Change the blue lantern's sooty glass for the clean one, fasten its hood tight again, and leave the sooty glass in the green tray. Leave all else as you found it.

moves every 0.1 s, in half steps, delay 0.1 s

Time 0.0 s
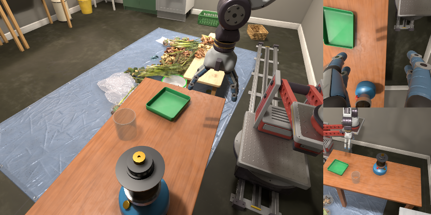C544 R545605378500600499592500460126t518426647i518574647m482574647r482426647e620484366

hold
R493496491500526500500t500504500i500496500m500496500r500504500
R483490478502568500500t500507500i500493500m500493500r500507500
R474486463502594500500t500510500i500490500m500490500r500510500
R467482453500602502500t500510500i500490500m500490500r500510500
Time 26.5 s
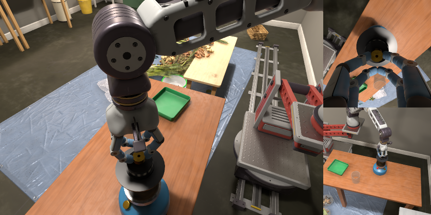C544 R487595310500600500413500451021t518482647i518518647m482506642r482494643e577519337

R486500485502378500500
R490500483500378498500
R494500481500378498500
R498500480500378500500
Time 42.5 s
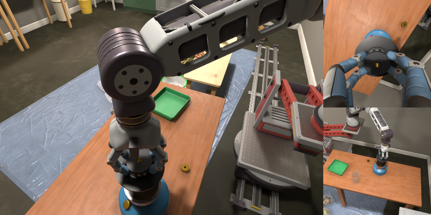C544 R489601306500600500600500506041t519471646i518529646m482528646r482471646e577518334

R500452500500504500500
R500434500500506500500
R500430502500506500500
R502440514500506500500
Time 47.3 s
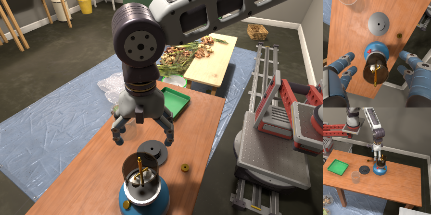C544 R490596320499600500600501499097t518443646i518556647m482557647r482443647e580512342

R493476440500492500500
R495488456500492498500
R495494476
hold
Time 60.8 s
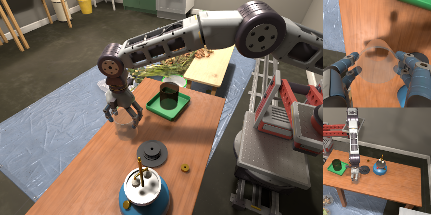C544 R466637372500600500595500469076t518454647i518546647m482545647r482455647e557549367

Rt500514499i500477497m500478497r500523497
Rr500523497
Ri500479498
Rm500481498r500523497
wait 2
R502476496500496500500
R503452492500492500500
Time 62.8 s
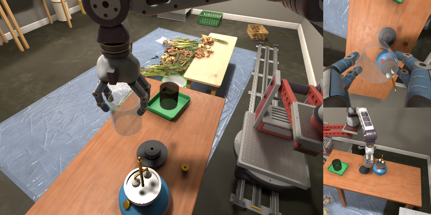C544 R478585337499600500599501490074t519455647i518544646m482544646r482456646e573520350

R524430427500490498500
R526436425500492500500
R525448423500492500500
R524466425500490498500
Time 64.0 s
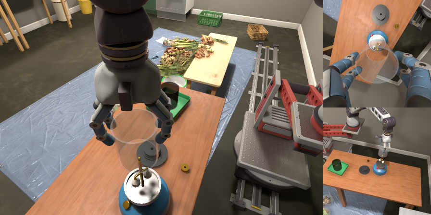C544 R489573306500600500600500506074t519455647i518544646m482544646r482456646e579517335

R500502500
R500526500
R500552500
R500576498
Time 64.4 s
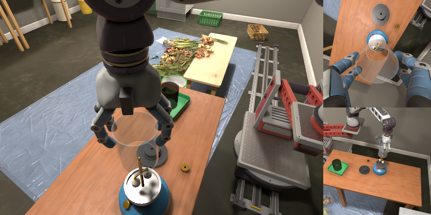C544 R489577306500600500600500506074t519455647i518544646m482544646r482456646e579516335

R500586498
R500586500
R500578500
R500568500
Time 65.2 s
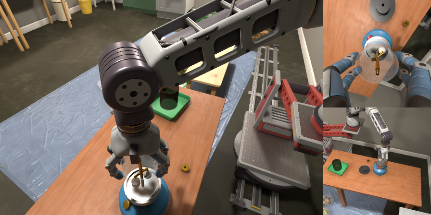C544 R489607306500600500600500506074t519455647i518544646m482544646r482456646e576520334

hold
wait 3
R500500500
R500504500
R500508500
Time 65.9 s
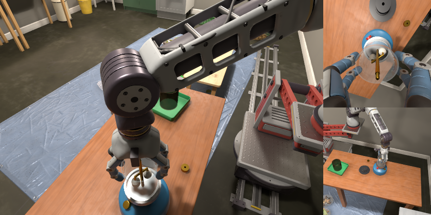C544 R489608306500600500600500506074t519455647i518544646m482544646r482456646e576521334

R500510500
R500510500
R500508500
R500506500
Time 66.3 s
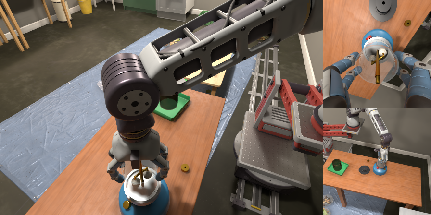C544 R489610306500600500600500506074t519455647i518544646m482544646r482456647e575521334

hold
hold
hold
R500500500t500506500i500489500m500490500r500512500
Rt500500499i500500501m500500501r500500501
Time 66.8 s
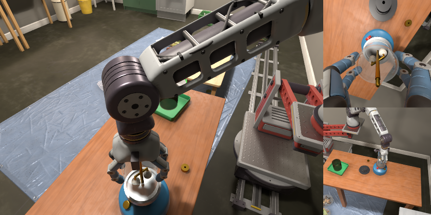C544 R489611306500600500600500506074t519455647i518544646m482544646r482456647e575521334

Rt500499500i500501500m500501500r500499500
Rt500499500
Rt500499500i500500499m500500499r500499499
Rt500499500i500501500m500501500r500499500
Rt500495500i500505500m500505500r500495500
Rt500495500i500507500m500508500r500494500
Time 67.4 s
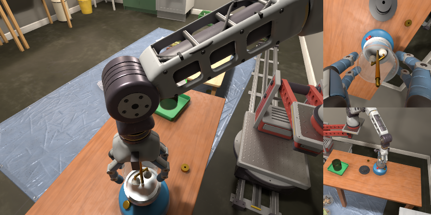C544 R489611306500600500600500506081t519451646i518548647m482547647r482452647e575521334

Ri500505500m500506500
Rt500499500i500502500m500502500r500498500
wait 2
R502486500
R502458500500502500500
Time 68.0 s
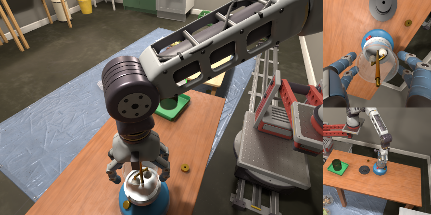C544 R489611306500600500600500506089t519448646i518553647m482552647r482448647e575521334

R500434500500506500500
R498426500500506500500
R500434502500506500500
R500444504500506500500
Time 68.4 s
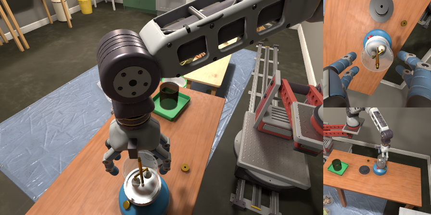C544 R489598306500600500600500502089t519448646i518553647m482552647r482448647e578518335

R502466514500506500500t500505500i500496500m500497500r500504500
R504494532500506500500t500509500i500493500m500493500r500507500
R506516554500506500500t500511500i500490500m500490500r500510500
R508530572500506500500t500498500i500499500m500499500r500501500
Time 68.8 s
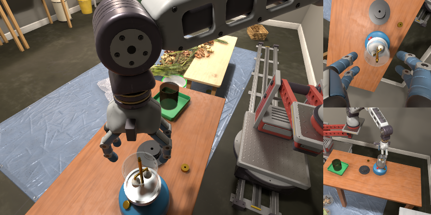C544 R489592309500600500600500498081t519452646i518550647m482550647r482451647e579516337

R509540581500506500500t500501500i500494500m500494500r500506500
R510548587500506500500t500494500i500499500m500499500r500501500
R510554587500504500500t500501500i500495500m500495500r500505500
R509564581500504500500t500504500
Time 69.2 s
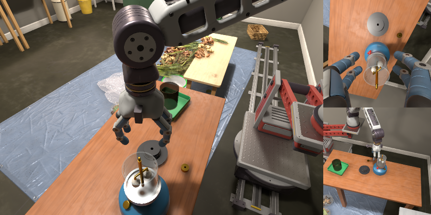C544 R491600326500600500600500494073t519454647i518544647m482543647r482457647e581512344

R510576571502506500500i500497500m500497500
R509584561502506500500t500505500
R505590548500506500500t500504500i500493500m500493500r500507500
R502592536500506500500t500509499i500485498m500485498r500515498
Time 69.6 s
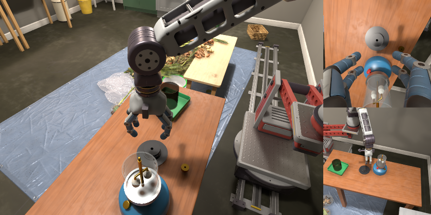C544 R493618343500600500599500489066t519459647i518541647m482540647r482460647e577514352

R503590524500506500500t500502500i500498500m500498500r500502500
R502580514500506500500t500498500i500505500m500505500r500495500
R501566508500506500500
R500552504500506502500
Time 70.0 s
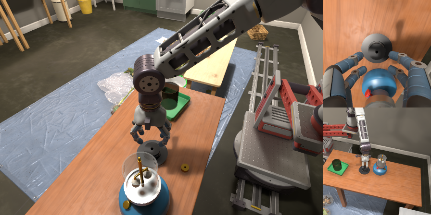C544 R493636347500600500599500485060t519461646i518537646m482537647r482464646e571521354

R500532500
R500514500
hold
R500500500
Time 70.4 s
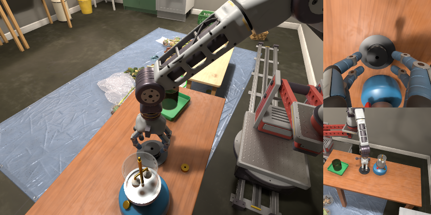C544 R493642347499600500598500483064t519460646i518540646m482540646r482461646e570523354

hold
R500510500t500503500i500497500m500497500r500502500
R500528500t500504500i500494500m500494500r500506500
R498540498t500501500i500499500m500499500r500501500
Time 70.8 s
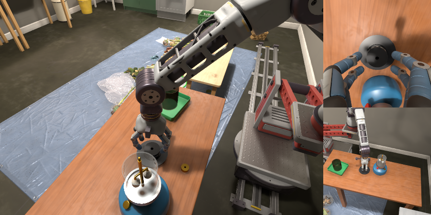C544 R493643347499600500598501483062t519461646i518539646m482539646r482461646e570524354

R500540498t500502500i500497500m500497500r500503500
R500528500t499500500i500501500m500501500r500499500
Rt500501500
hold
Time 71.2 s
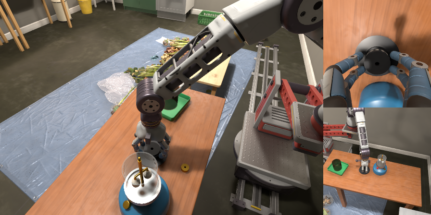C544 R493650347499600500598501483058t518463646i518537646m482536646r482464646e567528353

Rt500502500i500498500m500498500r500502500
Rt500505500i500495500m500494500r500505500
Rt500508500i500491500m500491500r500509500
Ri500494500m500495500r500506500
Rt500505500i500495500m500495500r500505500
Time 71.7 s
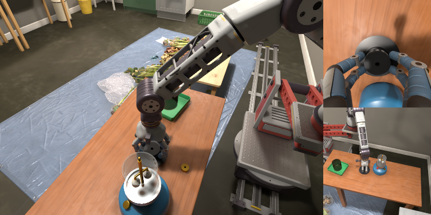C544 R493650347499600500598501483047t519469647i518531646m482531647r482469646e567528353

Rt500501500i500499500m500499500r500501500
Rt500506499i500491498m500491498r500508498
Rt500511497i500483496m500483496r500516496
Rt500515496i500479494m500478494r500521494
Rm500480494
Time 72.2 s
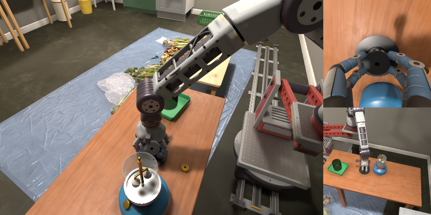C544 R493650347499600500598501483042t519471646i518529646m482529646r482471646e567528353

hold
hold
R500476500500498500500
R500450500500496500500
R500424498500494500500
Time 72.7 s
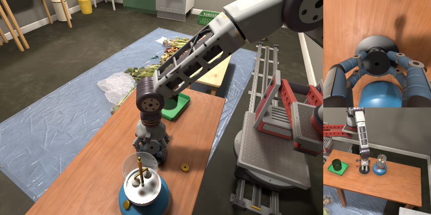C544 R493645347499600500599501484041t519471646i518529646m482528646r482472646e569525354

R500410498500494498500
R500396496500494500500
R499394494500494500500
R499392490500494500500
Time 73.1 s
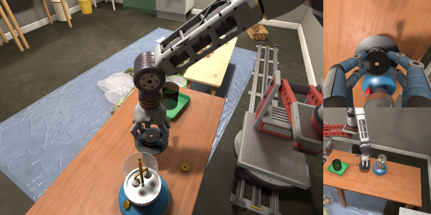C544 R493625346499600500599501489041t519471646i518529646m482528646r482472646e576515354

R499394488502494498500
R498396482502494498500
R497398474500494500500
R496402462500494500500
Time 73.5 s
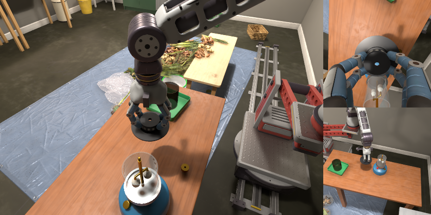C544 R493603343500600500600500493041t519471646i518529646m482528646r482472646e582509352

R495408452500494500500
R493424436500494500500
R491438423500494500500
R490464411500494498500
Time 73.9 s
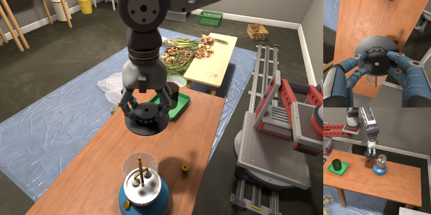C544 R492587332499600500600501497041t519471646i518529646m482528646r482472646e584507349

R489482407500494500500
R490498413500492500500
R491504424498494500500
R492514445498494500500
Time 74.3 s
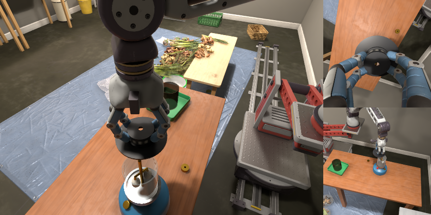C544 R490584313500600500600500503041t519471646i518529646m482528646r482472646e581512340

R496516462500494500500
R498512480500496500500
R499504494
hold
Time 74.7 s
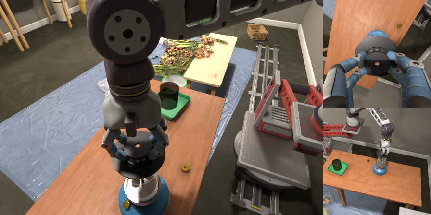C544 R489586306500600500600500506041t519471646i518529646m482528646r482472646e579516335

hold
R500520500
R500542498
R500550498
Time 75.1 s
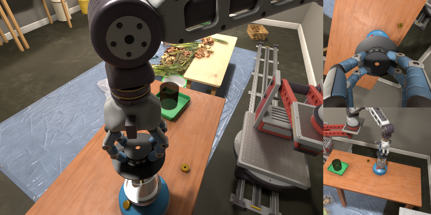C544 R489589306500600500600500506041t519471646i518529646m482528646r482472646e579516335

R500540500
R500522500
R500508500
hold
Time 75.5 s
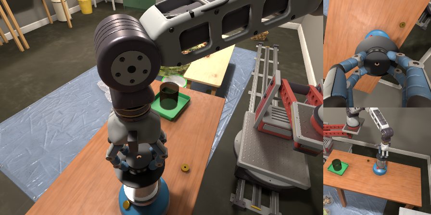C544 R489597306500600500600500506041t519471646i518529646m482528646r482472646e578518335

hold
R500500500
R500504500
R500508500
R500510500
R500508500
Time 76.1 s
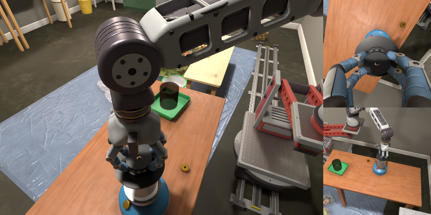C544 R489598306500600500600500506041t519471646i518529646m482528646r482472646e578518335

R500508502
R500510502
R500510500
R500508500
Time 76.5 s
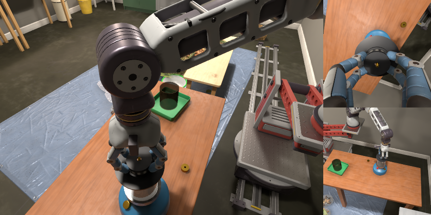C544 R489600306500600500600500506041t519471646i518529646m482528646r482472646e577518335

hold
R500500500i501481495m501482495r501519495
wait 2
Ri501481495m501482495r501519495
Ri501481495m501482495r501519495
Ri501481495m501482495r501519495
Ri501481495m501482495r501519495
R500500498i501481495m501482495r501519495
R502502498i501481495m501482495r501519495
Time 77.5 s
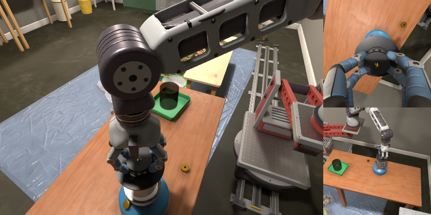C544 R489600306500600500600500506041t519471646i518528646m482528646r482472646e577518335

R502506498i501481495m501482495r501519495
R500506500i501481495m501482495r501519495
Ri501481495m501482495r501519495
Ri501481495m501482495r501519495
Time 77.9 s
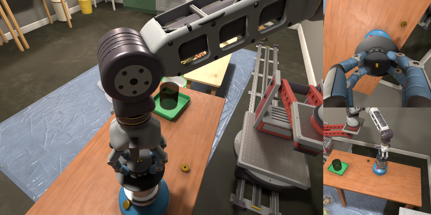C544 R489601306500600500600500506041t519471646i518528646m482528646r482472646e577518334

Ri501481495m501482495r501519495
Ri502481495m502482495r502519495
R500502500t499508498i501488497m501489497r501512497
Rt500501500i500498500m500498500r500502500
Rt500499500i500501500m500501500r500499500
hold
Rt500499500i500501500r500499500
Rm500501500
Rt500496500i500504500m500504500r500496500
Rt500494500i500506500m500507500r500494500
hold
Rt499498500i500503500m500503500r500497500
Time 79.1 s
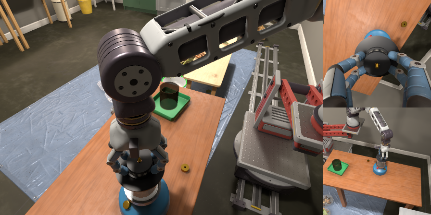C544 R489601306500600500600500505051t519466647i518533646m482533646r482467646e577518334

R500488500
R500462500
R502442502500502500500
R509440505
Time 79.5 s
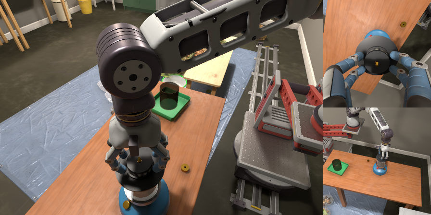C544 R489596306500600500600500505056t518464647i518536646m482536646r482464646e578517335

R522448514500502500500t500503500i500497500m500497500r500503500
R546458529t500505500i500495500m500495500r500505500
R565468543500502500500t500505500
R576484550t500505500i500495500m500495500r500505500
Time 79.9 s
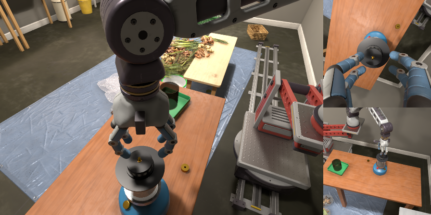C544 R496586310499600500600501504050t518467647i518533646m482533646r482467646e588506339

R578504551t500505500i500495500m500495500r500505500
R572526546500502498500t500501500i500499500m500499500r500501500
R561550539t500505499i500493499m500493499r500507499
R548574533t500501500i500498500m500498500r500502500
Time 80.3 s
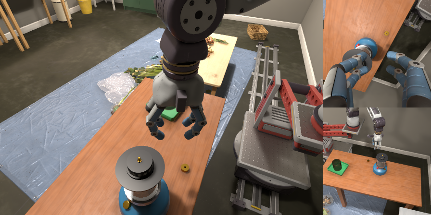C544 R511588320500600500600500503042t518471647i518529646m482529646r482471646e599496345

R539590526500502500500t500504499i500494499m500495499r500506499
R530600519t500500501i500501501m500501501r500499501
R524604513500502500500
R517608510
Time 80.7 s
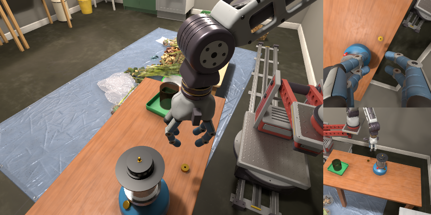C544 R519608326500600500600500501035t518474647i518526646m482526646r482475646e597497345

R513608507500502500500t500499500i500501500r500499500
R509606505
R504600504500502500500
R502588502
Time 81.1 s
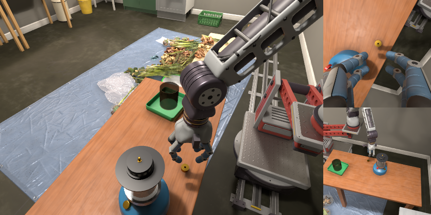C544 R522628327500600500600500500038t518473647i518527647m482527647r482473647e591502344

R502574502500502500500
R502558502
R500540500500502502500
R500520500
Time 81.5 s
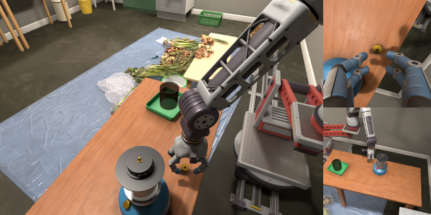C544 R522645328500600500600500499038t518473647i518527647m482527647r482473647e582511342

hold
hold
hold
R502516500t500501500i500499500m500499500r500501500
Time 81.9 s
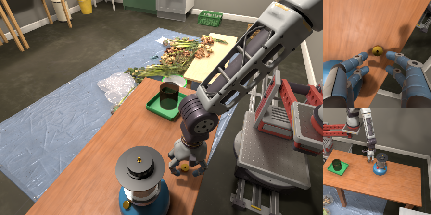C544 R522647328500600500600500498038t518473647i518527647m482527647r482473647e582511342

R502534498t500505499i500494499m500493499r500506499
R502540498t500502500i500498500m500498500r500502500
R500530500t500504499i500495499m500495499r500505499
R500518500t500499500i500501500m500501500r500499500
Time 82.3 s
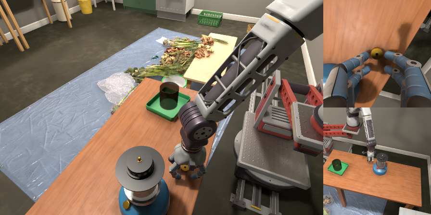C544 R523653327500600500600500498032t518476647i518524646m482524647r482476646e579514341

hold
Rt500499500
Rt500501500i500499500m500499500r500501500
Rt500505500i500495500m500495500r500505500
Rt500508500i500491500m500491500r500508500
Rt500505500i500496500m500496500r500504500
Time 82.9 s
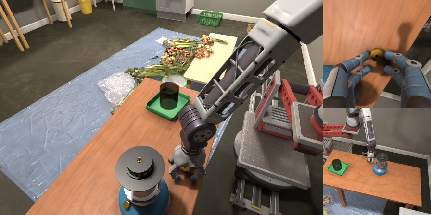C544 R522654327500600500600500498027t518478646i518522646m482521646r482478646e578516341

Rt500503499i500495498m500494498r500505498
Rt500507497i500488496m500490496r500510496
Rt500511495i500482493m500485493r500515494
Ri500484494m500488495
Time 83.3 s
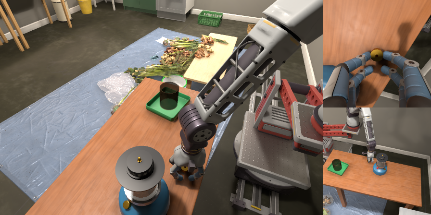C544 R522654327500600500600500498022t518481646i518519646m482514645r482485645e578516341

Rt500513496i500482494m500491497r500509497
Rm500495499
hold
R500494500i500482493
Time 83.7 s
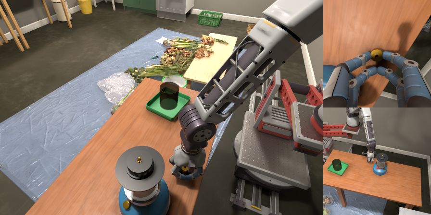C544 R522654327500600500600500498021t518482646i518518646m482506642r482493642e578516341

R500474500500498500500
R500450500
R498422500500496500500
R498404500
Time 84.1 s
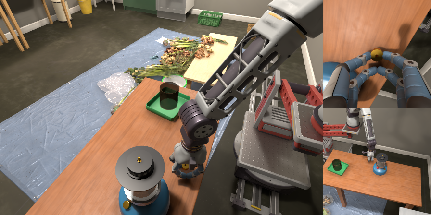C544 R522647327499600500600501499021t518482646i518518646m482506642r482494642e583510342

R496394498500496500500
R496392496
R491390493500496498500
R489390491
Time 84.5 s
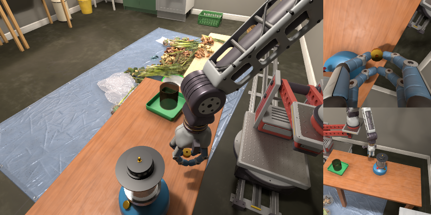C544 R522624327499600500600501502021t518482646i518518646m482506642r482494642e594500345

R483392488502496500500
R478394482
R467400474500496500500
R456410467500496498500
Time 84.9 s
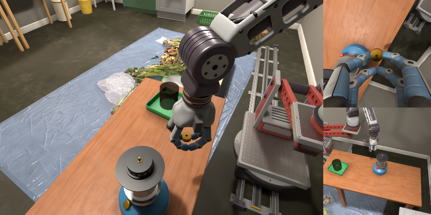C544 R517602324499600500600501505021t518482646i518518646m482506642r482494642e599495345

R443430456
R434450449500498500500
R427472442500496500500
R425490440500496500500
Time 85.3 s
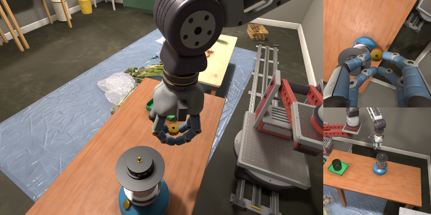C544 R507589315500600500600500507021t518482646i518518646m482506642r482494642e594500341

R429504446500496500500
R443508456
R460516470500496502500
R478520482
